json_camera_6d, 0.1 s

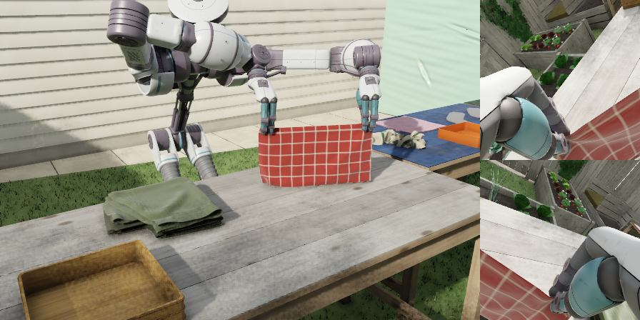R 92 -106 1420, 3 97 22, 9 22 -97, 0, tips 19 49 155, 30 64 155, 6 63 156. L 422 -117 1429, 3 97 22, 3 -22 97, 0, tips 20 -47 155, 29 -65 155, 7 -62 155. Base. Camera 1383, -2 -94 -33
{"right": {"position": [0.092, -0.106, 1.420], "rotation": [0.995, -0.045, 0.085, 0.093, 0.220, -0.971], "gripper": 0.000, "thumb": [0.019, 0.049, 0.155], "index": [0.030, 0.064, 0.155], "middle": [0.006, 0.063, 0.156]}, "left": {"position": [0.422, -0.117, 1.429], "rotation": [-0.999, 0.019, 0.038, 0.033, -0.224, 0.974], "gripper": 0.000, "thumb": [0.020, -0.047, 0.155], "index": [0.029, -0.065, 0.155], "middle": [0.007, -0.062, 0.155]}, "base": [0.000, 0.000, 0.000]}

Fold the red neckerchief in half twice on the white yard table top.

{"right": {"position": [0.091, -0.106, 1.422], "rotation": [0.996, -0.042, 0.082, 0.089, 0.225, -0.970], "gripper": 0.000, "thumb": [0.025, 0.085, 0.139], "index": [0.029, 0.044, 0.145], "middle": [0.006, 0.051, 0.149]}, "left": {"position": [0.423, -0.117, 1.430], "rotation": [-0.999, 0.016, 0.040, 0.035, -0.225, 0.974], "gripper": 0.000, "thumb": [0.025, -0.082, 0.140], "index": [0.029, -0.044, 0.145], "middle": [0.006, -0.050, 0.149]}, "base": [0.000, 0.000, 0.000]}
